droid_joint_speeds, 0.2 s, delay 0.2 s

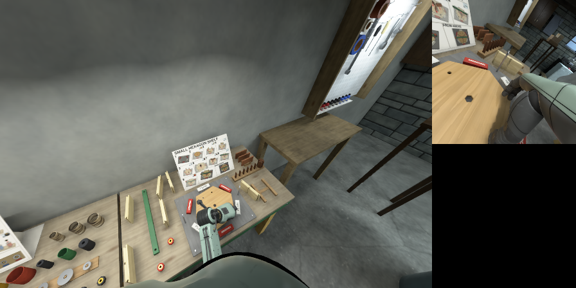R joints -40 -11 110 -34 -83 73, 437 162 51, 5 6 -100, 85 -52 1, 90, tips 19 2 149, 31 111 150, 8 111 150, -14 48 80. Torso joints 792. Base. Head 28 42. Camera 104 39 939, 66 34 -67, 46 -89 0

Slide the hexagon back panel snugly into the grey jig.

[0.00, 0.00, -0.05, 0.00, 0.04, 0.03, 0.22, 0.000, 0.000, 0.000, 0.000, 0.000, 0.000, 0.000, 0.000, 0.000, 0.000, 0.000, 0.000, 0.000, 0.000, 0.000, 0.00, 0.00, 0.00]
